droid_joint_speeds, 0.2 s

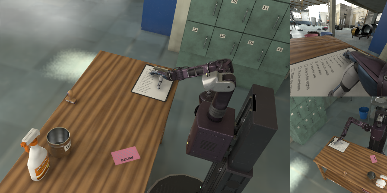R joints 72 105 -102 108 23 -19 123, 403 -500 765, 53 31 -79, 58 -81 7, 81, tips 12 -31 89, 18 110 90, 4 111 91, -7 113 86, -26 105 69. Torso joints 500. Camera 200 875 1901, 13 -73 -68, -96 -27 11

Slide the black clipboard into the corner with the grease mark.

[-0.06, 0.02, 0.09, 0.02, 0.09, -0.01, -0.07, 0.00, 0.000, 0.000, 0.000, 0.000, 0.000, 0.000, 0.000, 0.000, 0.000, -0.003, -0.005, 0.000, 0.000, 0.000, 0.000, 0.000]
